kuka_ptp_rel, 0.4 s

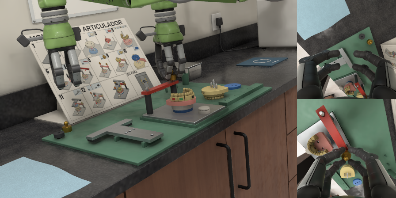R joints -33 18 59 23 136 125 -165, 529 95 106, 0 0 -100, 90 -43 0, 6, tips 19 -10 147, 18 12 147, -18 11 147, -18 -10 147. L joints 25 21 62 22 131 133 -102, 569 421 148, 0 0 -100, 88 -48 0, 29, tips 18 23 131, 18 -22 130, -18 -22 131, -18 23 131. Torso joints 813. Base. Camera -199 929 327, 68 -68 -25, -72 -68 -13

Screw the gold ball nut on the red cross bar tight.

R: GRIP(0.0)
R: SET_thumb({thumb_x 0.0, thumb_y 0.0, thumb_z -0.6})
R: SET_index({index_x 0.0, index_y -4.3, index_z 0.1})
R: SET_middle({middle_x 0.0, middle_y -2.9, middle_z 0.1})
R: SET_ring({ring_x 0.0, ring_y 2.9, ring_z 0.0})
